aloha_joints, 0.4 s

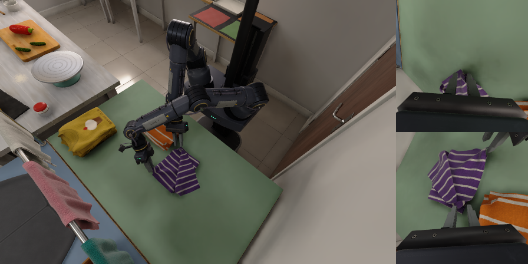R joints -39 50 -24 121 -47 -24 53, 446 30 841, 40 50 -77, 41 -85 -34, 23. L joints -31 83 -13 39 -37 78 -8, 636 21 838, 16 52 -84, -71 -53 -47, 21. Torso joints 497. Base. Camera 773 366 1747, -43 -29 -86, -65 75 7
[-0.542, 1.456, -0.236, 0.673, -0.652, 1.367, -0.142, 0.19, -0.682, 0.872, -0.411, 2.116, -0.820, -0.423, 0.924, 0.21, 0.497, 0.000, 0.000, 0.000]

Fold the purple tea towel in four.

[-0.541, 1.454, -0.236, 0.681, -0.653, 1.362, -0.140, 0.19, -0.687, 0.876, -0.412, 2.115, -0.813, -0.425, 0.922, 0.21, 0.497, 0.000, 0.000, 0.000]
